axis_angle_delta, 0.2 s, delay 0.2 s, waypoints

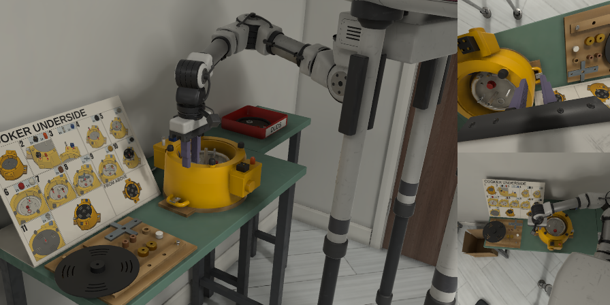R 445 359 919, 0 -1 -100, -27 96 -1, 26. Base. Camera -462 1044 1447, 68 -61 -41, -65 -76 4

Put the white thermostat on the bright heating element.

position: -4.3 10.3 -4.0; rotation: 0.88 0.01 0.48 0.9
base: 0.0 0.0 0.0
